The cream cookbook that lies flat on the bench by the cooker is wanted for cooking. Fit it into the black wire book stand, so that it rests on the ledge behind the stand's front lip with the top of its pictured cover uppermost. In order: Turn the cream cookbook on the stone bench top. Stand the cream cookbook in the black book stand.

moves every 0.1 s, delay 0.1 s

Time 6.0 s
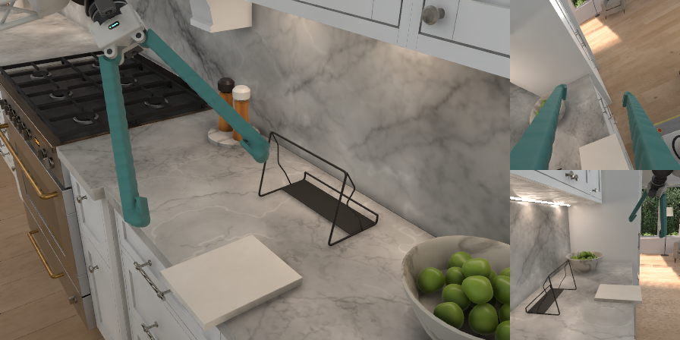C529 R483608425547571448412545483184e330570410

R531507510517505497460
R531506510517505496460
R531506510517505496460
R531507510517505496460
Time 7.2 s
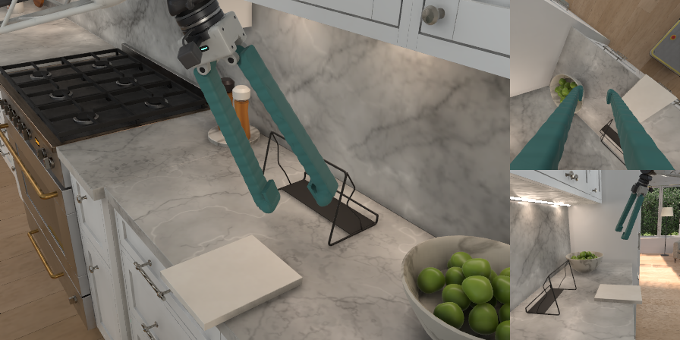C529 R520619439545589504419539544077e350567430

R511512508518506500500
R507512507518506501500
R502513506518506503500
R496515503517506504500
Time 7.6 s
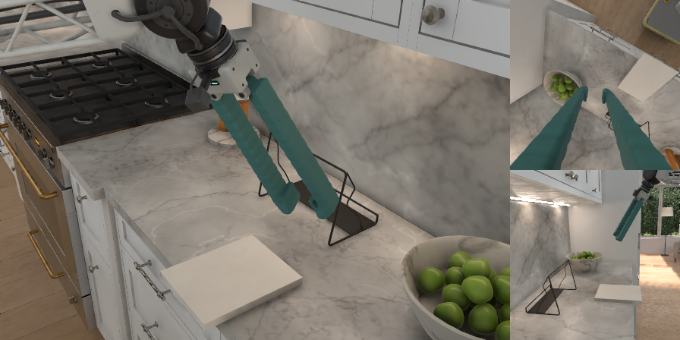C529 R524625443545585527424521562049e353567432

R490518501517507505500
R483518500516507507500
R477520500516506509500
R473521499515504510500
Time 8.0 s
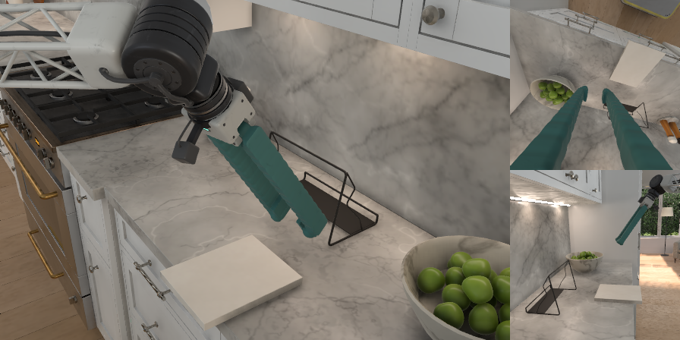C529 R519632443541581542429500571049e353567433

R468522499515504511500
R466524500515503513500
R464524500514502514500
R464526500513500515500
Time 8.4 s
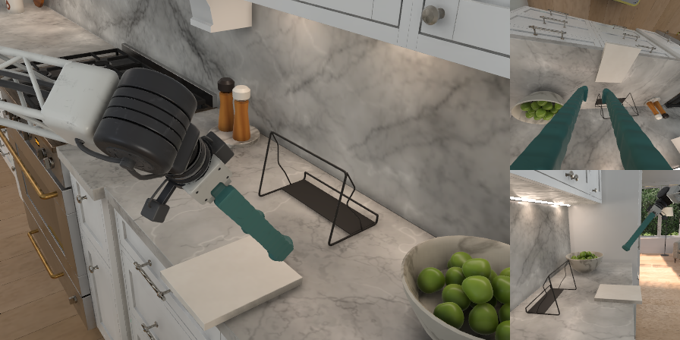C529 R505642443532574558436472571049e353567434

R463527500513499515500
R464529500512499516500
R465529500512498516500
R467531499512497516500
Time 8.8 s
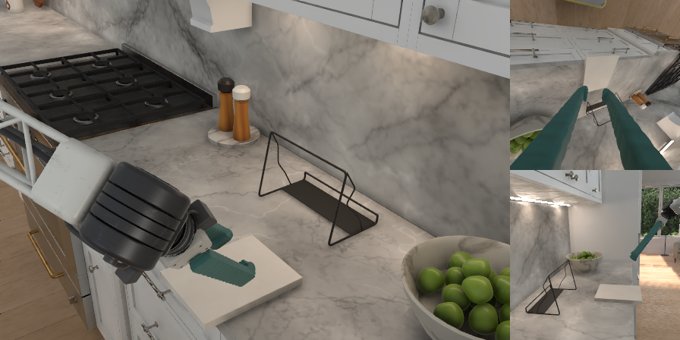C529 R487655443517564575446442562049e361567430

R469531498512496517500
R471531499511495517500
R473531500511494516500
R475530500511494516500
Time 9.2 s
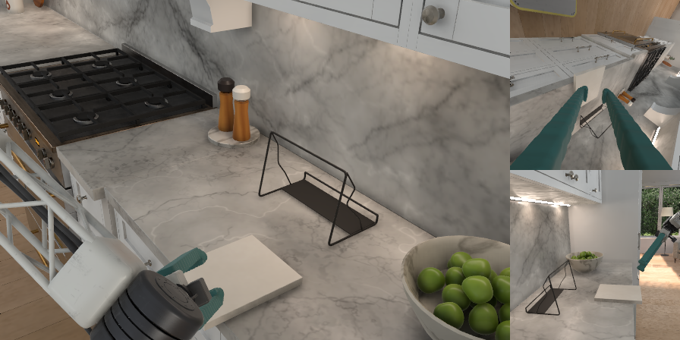C529 R476667442503553585458424549049e372567423

R478530500512494516500
R480530502512494515500
R484530503512493514500
R487529505512493514500
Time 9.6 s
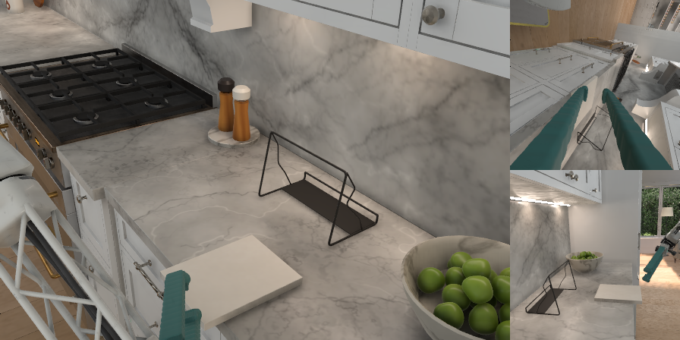C529 R467680443487534593474408529049e391571408

R491529506512494514500
R493528509511494512500
R496528510510495511500
R498526510509496509500
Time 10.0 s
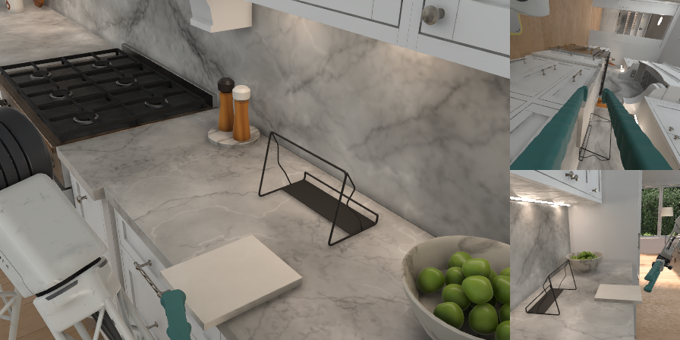C529 R463694446474509596493401507049e424584389

R500522510507497507500
R500513506503498504500
hold
hold
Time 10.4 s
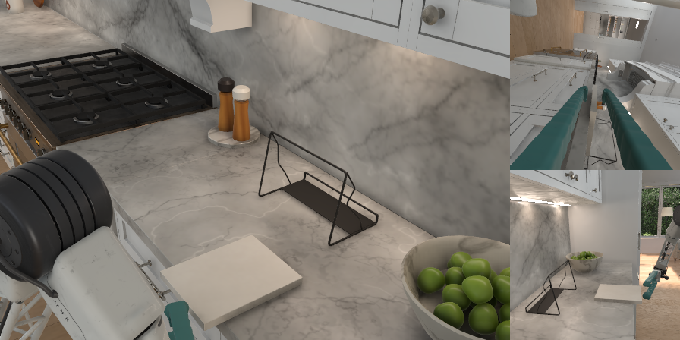C529 R463700449470499596500400499049e436591384

R500499503
R502499515
R503499529
R503499535
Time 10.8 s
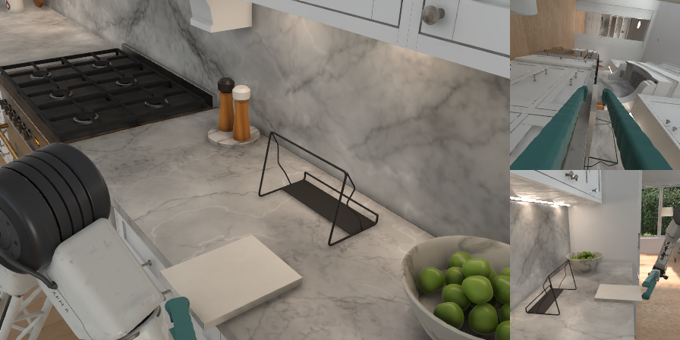C529 R463700453470500595500400500049e436590386

R502499535
R502499530
R502499522
R501500511
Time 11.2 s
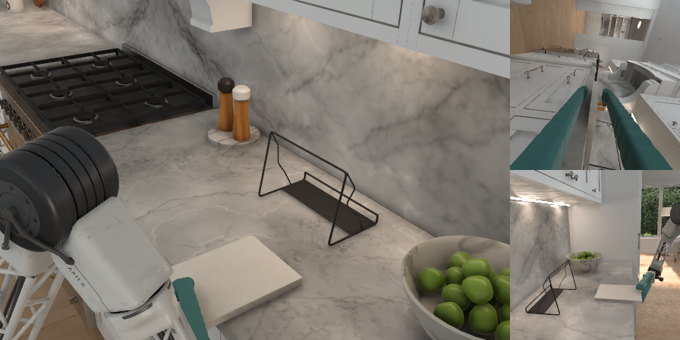C529 R464699467470500595500400500049e437588394

hold
hold
R500500501500501500460
R500500501500500500460
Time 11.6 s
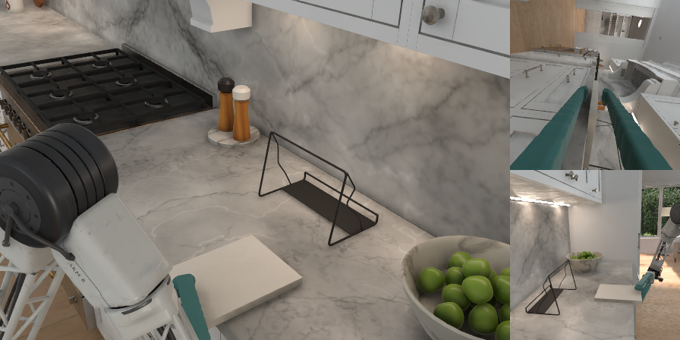C529 R464699469471500596500400500049e436588396

R500500500500500500460
hold
hold
R500499500500500500460
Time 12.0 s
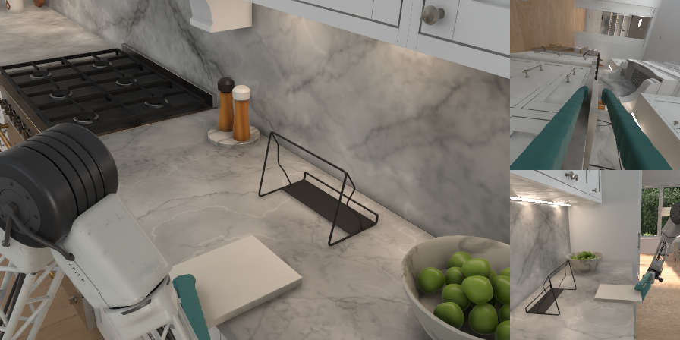C529 R464699469471500596500400500043e436588396

R500499500500500500461
hold
hold
hold
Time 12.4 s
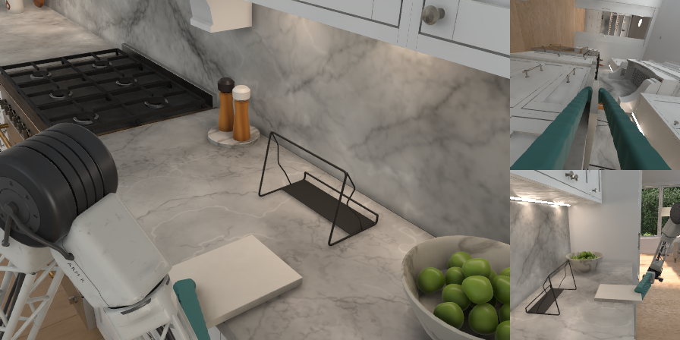C529 R464699469471500596500400500020e436588396

hold
hold
R500497501500500501500
R500487503499502506500
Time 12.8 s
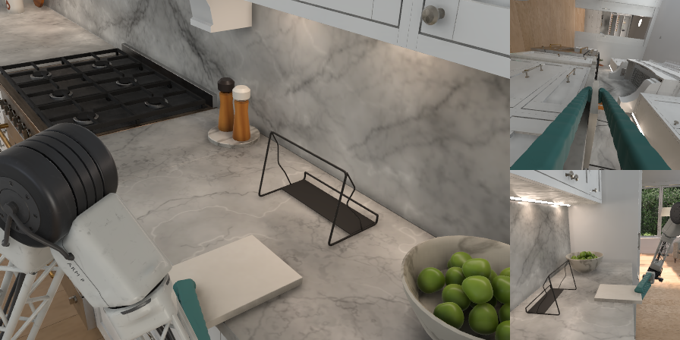C529 R464699469471500596500400500019e436588396

R500474507498503511500
R502465511497505514500
R505459513498506516500
R509458513498506517500
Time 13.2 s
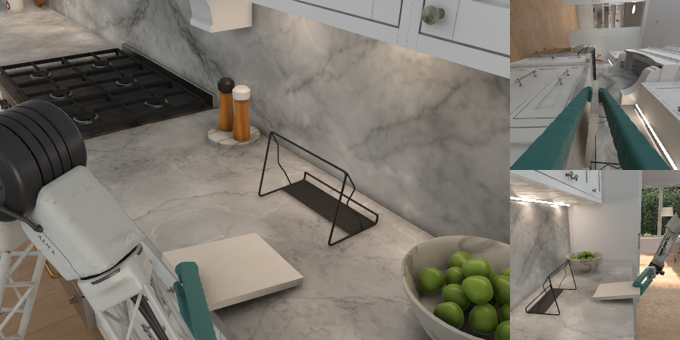C529 R465688473476502597518402507019e425582401

R512459513498507516500
R514460513499507516500
R517461512499508516500
R521462510499508515500
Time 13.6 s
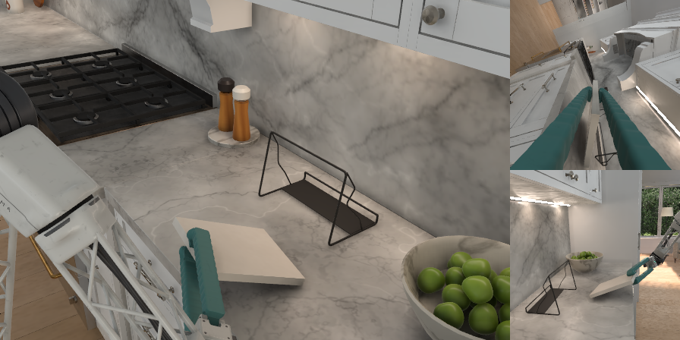C529 R471670478484504599544411511019e407574410

R522461509499509515500
R525462506499509515500
R528463504500509514500
R532465501500510514500
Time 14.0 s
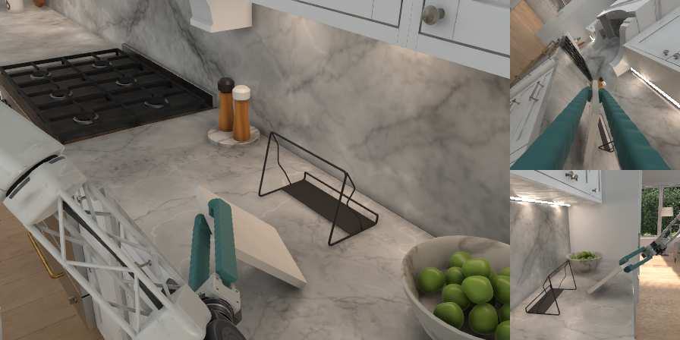C529 R481654482494509599567426511019e392570417

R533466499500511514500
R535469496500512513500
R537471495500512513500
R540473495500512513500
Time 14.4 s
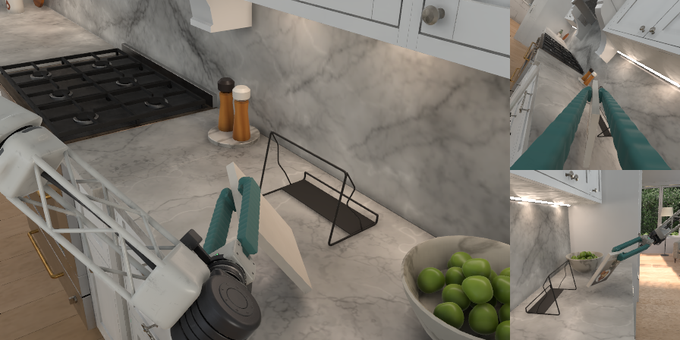C529 R496641481506514599583445502019e384569421

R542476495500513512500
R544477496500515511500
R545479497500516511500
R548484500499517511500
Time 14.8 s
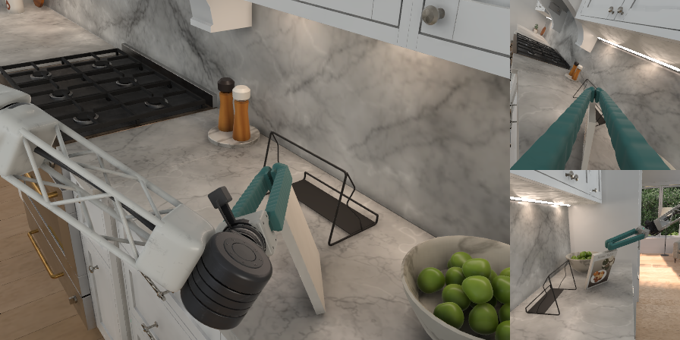C529 R516629479522520595593465486000e379568424

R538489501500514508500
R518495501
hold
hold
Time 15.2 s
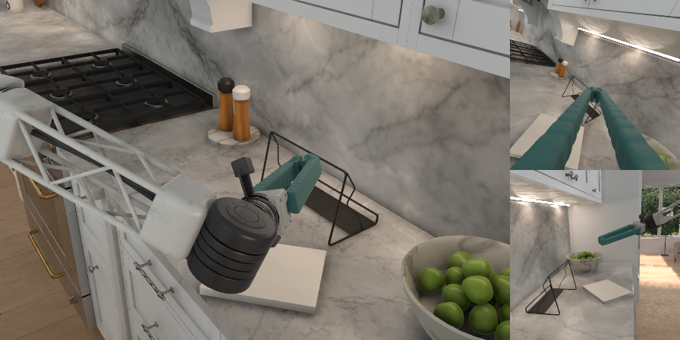C529 R526626480531523592593472476000e377568425

R500511502496502504540
R501524505492504508540
R500533507490507510540
R498538507489509511540
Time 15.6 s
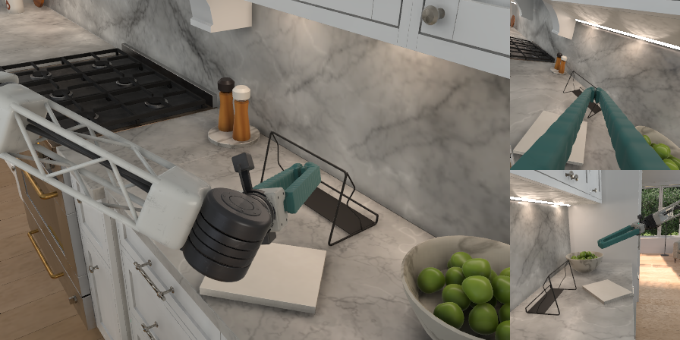C529 R526633481533531589594477474000e374567426

R497540507487510511540
R496540507486510512540
R495539507486510512540
R494539507487510512540
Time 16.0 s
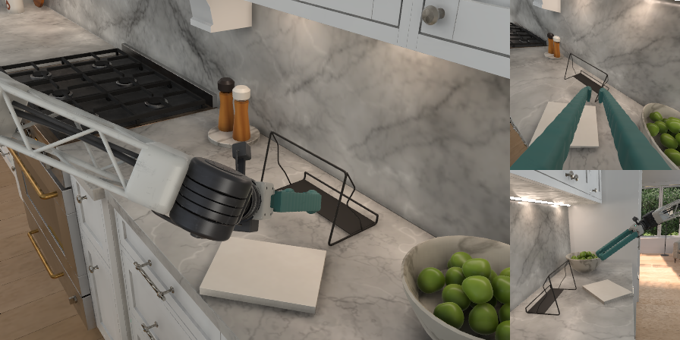C529 R525650485537552577592488464029e364567430

R492540507487510512540
R491542506487510512540
R489543507487509511540
R489545507488508511540
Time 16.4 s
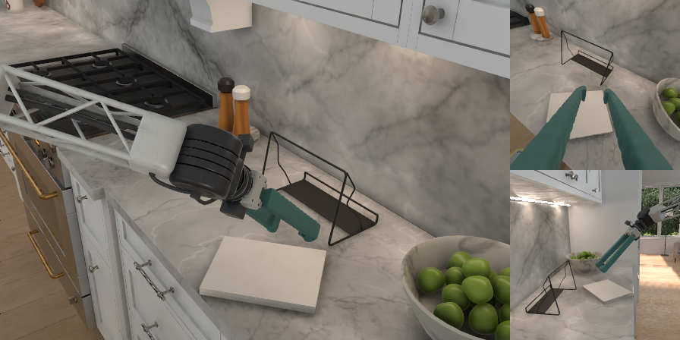C529 R521668488536571560588496452065e358567431

R489542506490507510540
R491538505492506508540
R493532503495504505537
R495527502497502503500
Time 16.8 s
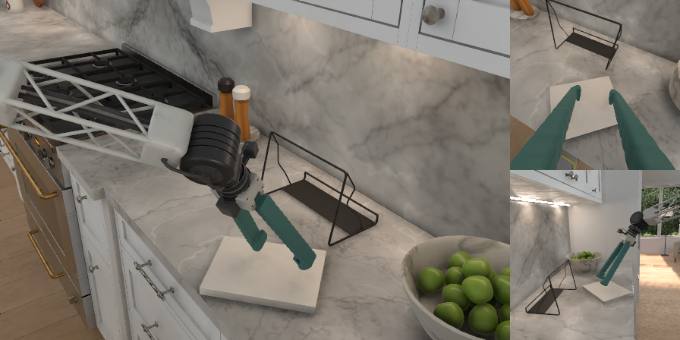C529 R517686490532583546583499444101e359567431

R497521501498501502500
R498514500
R497507499500497501500
R495505498500494500500
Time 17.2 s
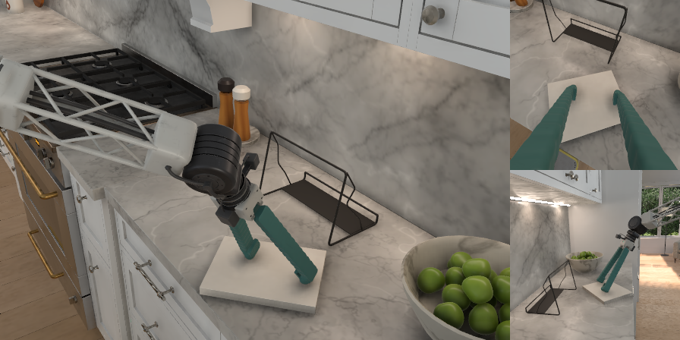C529 R516693490530584544583500444125e362567431

R492506497500491500500
R490506496499489501500
R490506496499488501500
R490506497500487500500
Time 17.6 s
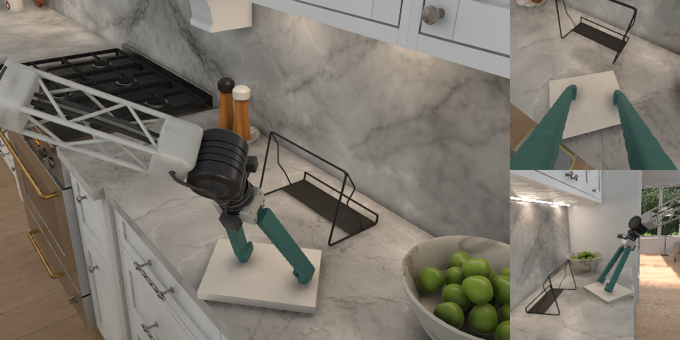C529 R513693489525585547588500453125e363567431

R490506497500487500500
R491506497500487500500
R491506497499486500500
R491506497500486500500
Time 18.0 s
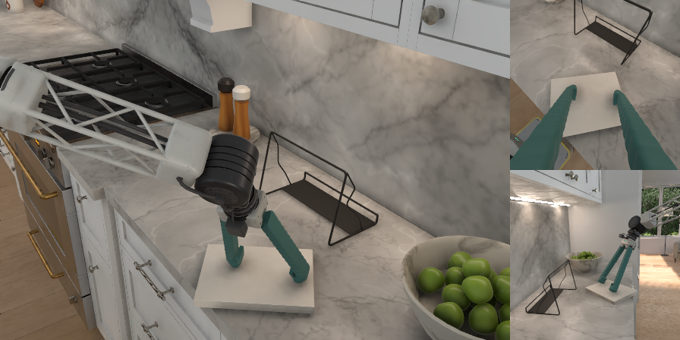C529 R509693487516585551595500470125e368567431

R491506497500486500500
R490506497500486500500
R490506496500486500500
R490506496500486500500
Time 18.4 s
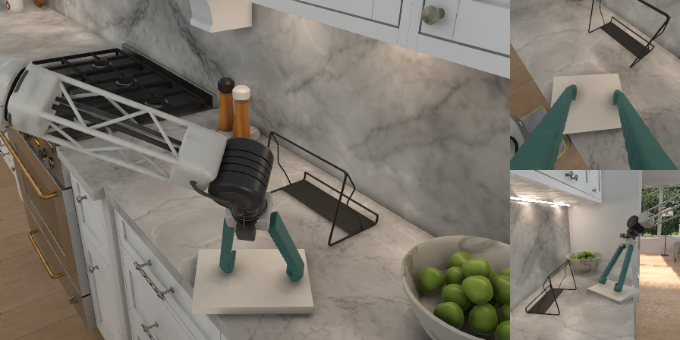C529 R505693486508585552599500484125e372567431

R490505497500486500500
R490505497500486500500
R490505497501487500500
R491505497501487500500
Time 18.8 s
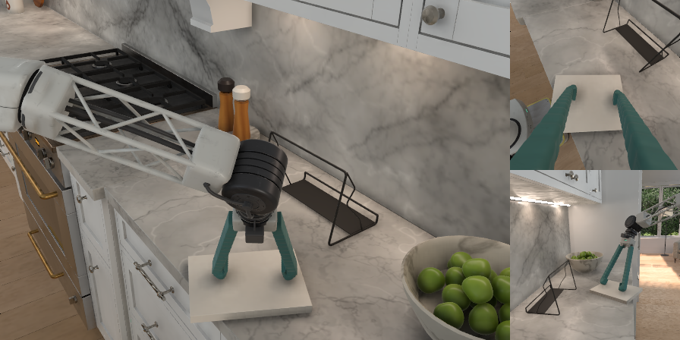C529 R501693484500585553600500501125e378568431

R490505496500486500500
R491506496500486500500
R491505497501487500500
R491505497501488500500
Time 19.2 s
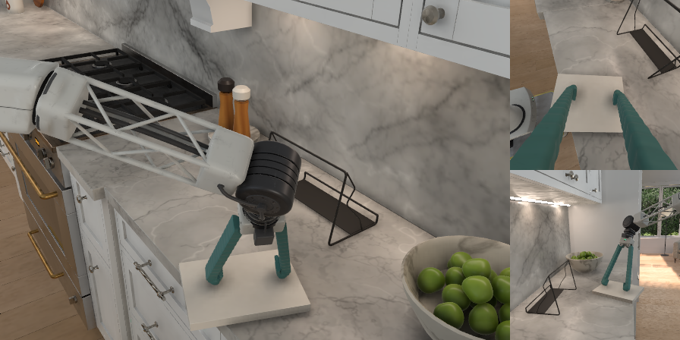C529 R498693482491585552599500517125e383568430

R492506497500489500500
R494505497500490500500
R496505498
hold
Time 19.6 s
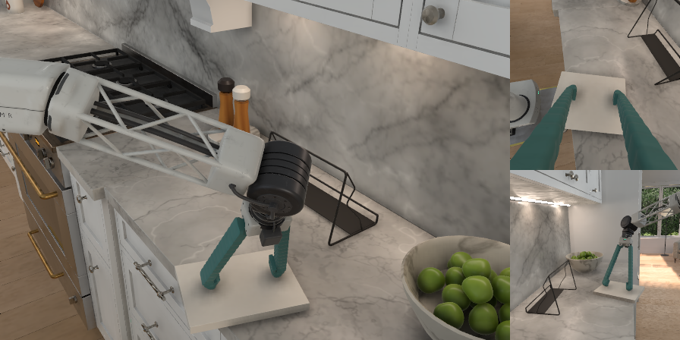C529 R495693481485585550596500529125e387569430

hold
hold
R497505500501495500500
R496505499501492500500
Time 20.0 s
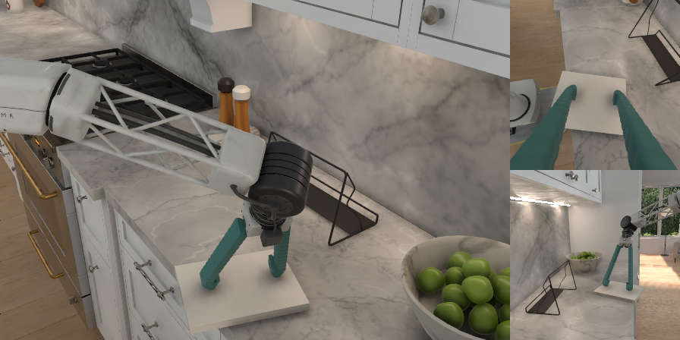C529 R495693480485585550596500530124e387569430

R496505499500490500500
R495505498500489500500
R494505499501488500500
R495505499501489501500
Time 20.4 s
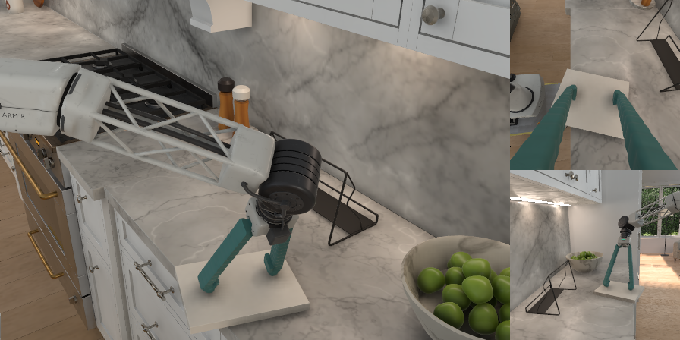C529 R493693480479585548592500540124e391569431

R495505499500489500500
R495505499500489500500
R495505499501489501500
R496505499501491501500
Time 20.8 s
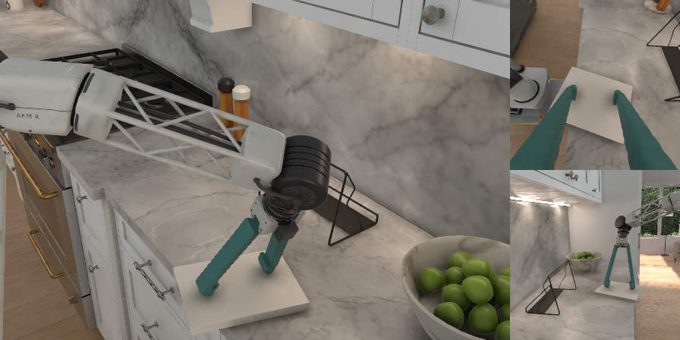C529 R492693479473585545586500552125e395570431

hold
hold
hold
R493488497503496499490
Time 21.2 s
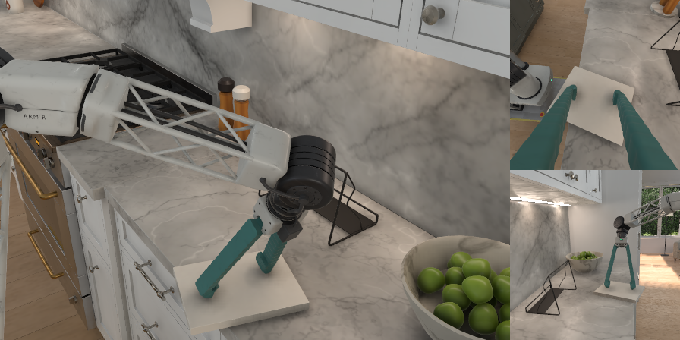C529 R491693479471585544583500555125e397571431

R486473493506496496490
R479468488510496492460
R475474485513495489460
R474482483514495488460
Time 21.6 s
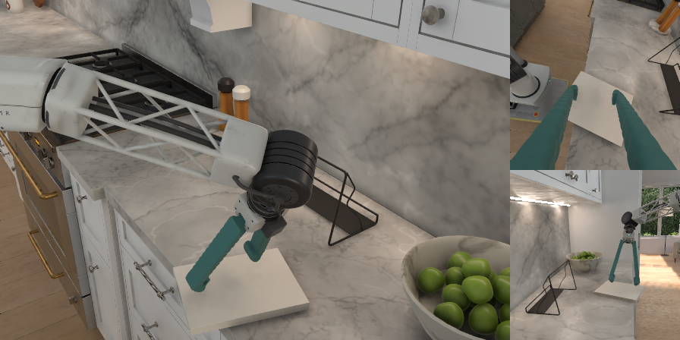C529 R483682474478581554579483559115e381568429

R474488484513496488460
R475493484512496488460
R476497485512495489460
R478500486512495489460
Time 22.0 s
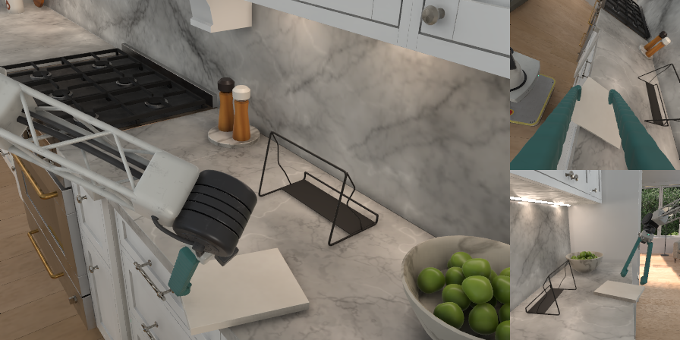C529 R473678467489572568571458556089e368567429

R479503486511495489465
R478505487511495489500
R480508487512495489500
R482510487512495488500
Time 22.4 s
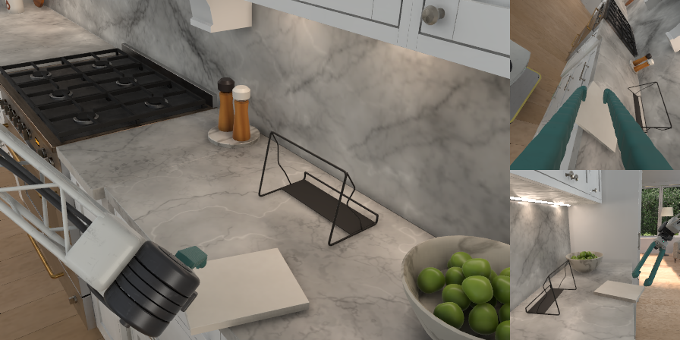C529 R463680461498556583557432547049e363567430

R483512488511495488500
R485513489511494489500
R487514489511494489500
R491515490512494488500
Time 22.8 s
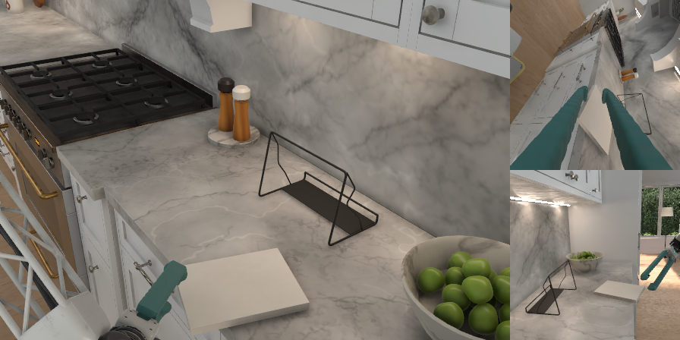C529 R457685456503541591541416536049e368567425

R493515491512495488500
R497516492511495488500
R499516493511495488500
R502516495511495488500
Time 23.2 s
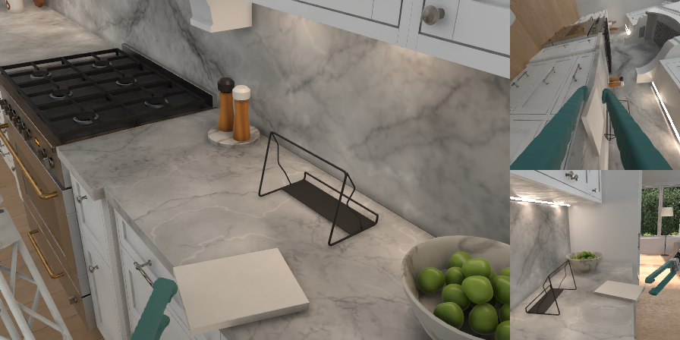C529 R455691452504521598522405520049e386570408

R505515496511496488500
R507514497509497489500
R508512497508497491500
R506508499506498493500
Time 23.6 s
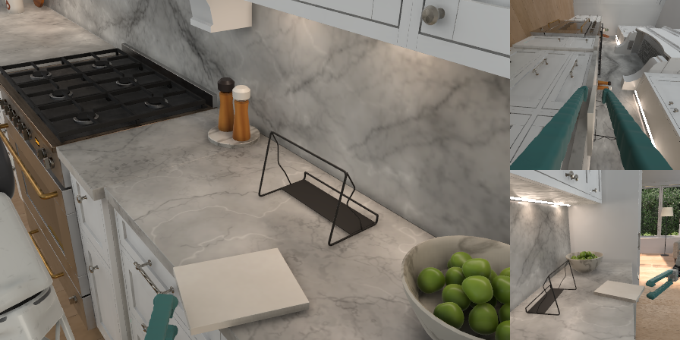C529 R457698450501502600503400502049e413581384

hold
R500501500
hold
hold
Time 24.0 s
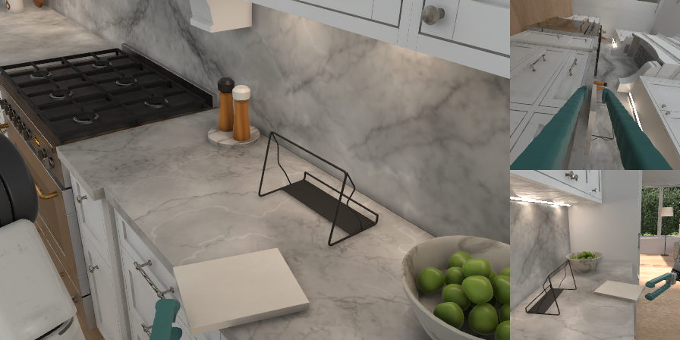C529 R458699450501499600500400499049e417584381

R505500514
R511500528
R513500535
R513500533
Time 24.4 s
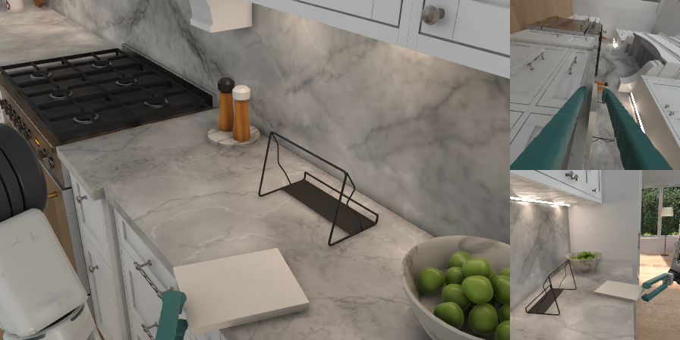C529 R461699458500500600500400500049e418583385

R512500528
R509500520
R505500511
hold
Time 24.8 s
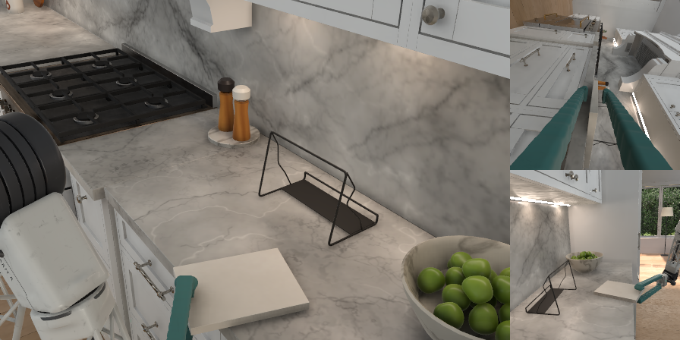C529 R466699469500500600500400500049e421582392

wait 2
R500500500500500500460
R500500500500500500460
R500500500500500500460
hold
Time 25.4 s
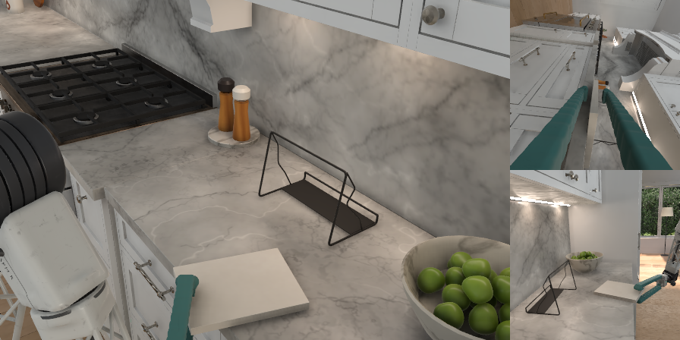C529 R466699469501500600500400500049e421582392

R500500500500500500460
R500500500500500500460
hold
hold
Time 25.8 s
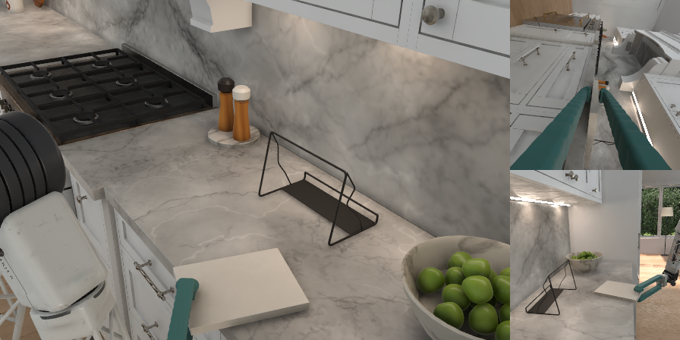C529 R466699469501500600500400500020e421582392

hold
hold
hold
hold
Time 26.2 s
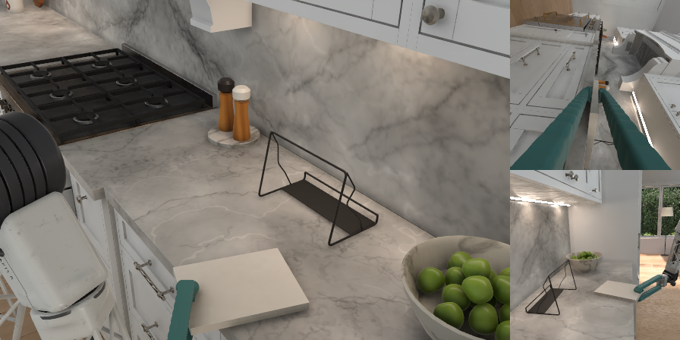C529 R466699469501500600500400500019e421582392

R501493501500500502500
R502483502501501507500
R504473503503503511500
R507465504505504514500
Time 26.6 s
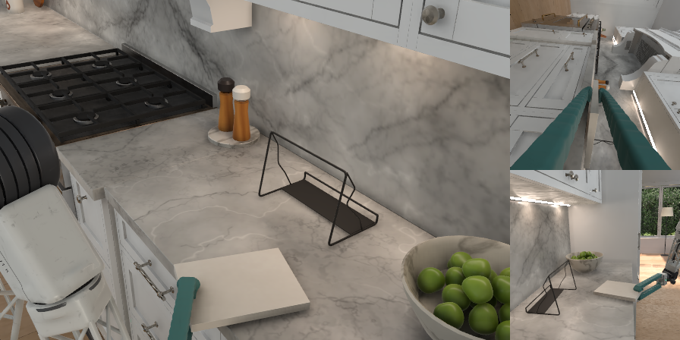C529 R467695470501501600508400501019e414579397

R511461504505505516500
R514459505505505516500
R517460505505506516500
R519462505505506515500
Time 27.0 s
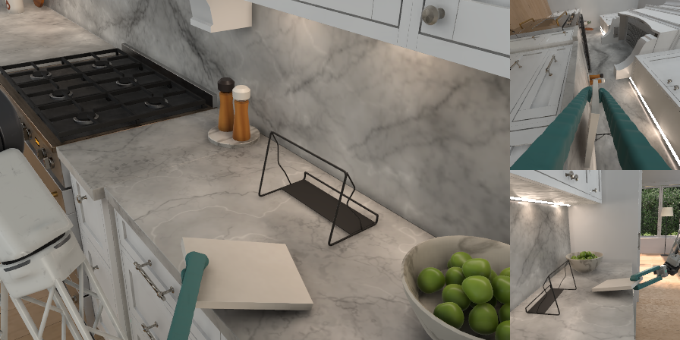C529 R471680471507499600530405497019e403574404

R521462504505507515500
R524463504505507515500
R526464504505507515500
R528467503505508514500
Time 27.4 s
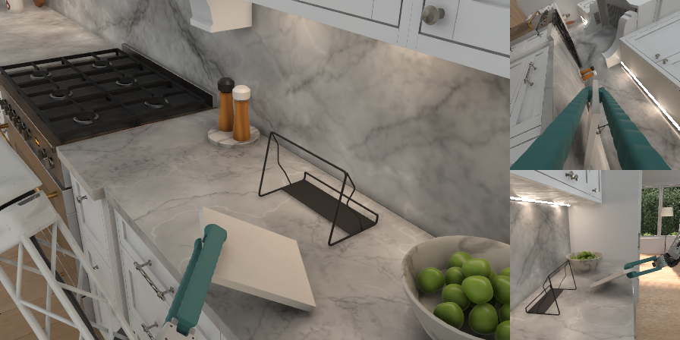C529 R480664474516499599554416491019e389570414

R530469502505508514500
R532470501505508514500
R535473501504509514500
R537474501504510513500
